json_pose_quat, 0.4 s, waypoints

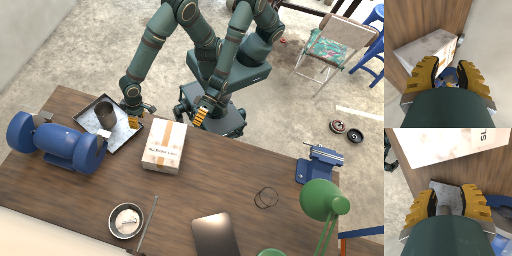R 199 -598 151, 20 -3 -98, 73 -66 17, 45. L 330 -376 172, 45 -73 -51, 39 -36 85, 36. Camera 748 -719 1124, -38 29 -88, 47 88 9
{"right": {"position": [0.199, -0.598, 0.151], "rotation": [0.056, 0.907, 0.409, 0.084], "gripper": 0.045}, "left": {"position": [0.330, -0.376, 0.172], "rotation": [0.483, 0.817, 0.298, 0.102], "gripper": 0.036}}

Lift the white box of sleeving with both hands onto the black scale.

{"right": {"position": [0.210, -0.588, 0.131], "rotation": [0.049, 0.895, 0.437, 0.073], "gripper": 0.044}, "left": {"position": [0.332, -0.387, 0.156], "rotation": [0.506, 0.802, 0.303, 0.098], "gripper": 0.035}}
